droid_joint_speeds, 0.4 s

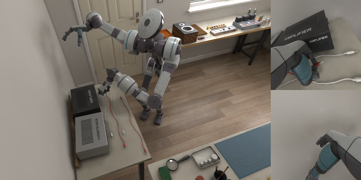R joints 85 108 -11 138 63 -100 129, 493 -536 553, 75 -12 -65, 0 -98 19, 119, tips 21 -14 152, 30 130 154, 6 130 155. L joints 87 0 -77 112 29 -98 68, 494 -314 42, -12 -3 -99, -89 45 9, 0, tips 23 -45 132, 27 -69 135, 9 -54 84. Torso joints 346. Base. Camera 1464 499 1277, -64 -32 -70, -42 91 -4

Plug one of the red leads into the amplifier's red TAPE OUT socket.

[0.00, 0.00, 0.00, 0.00, 0.00, 0.00, 0.00, 0.00, 0.000, 0.000, 0.000, 0.000, 0.000, 0.000, 0.000, 0.000, 0.000, 0.25, -0.02, 0.01, -0.08, 0.48, -0.23, 0.74, 1.00, 0.000, 0.000, 0.000, 0.000, 0.000, 0.000, 0.000, 0.000, -0.007, 0.000, 0.000, 0.000, 0.000]
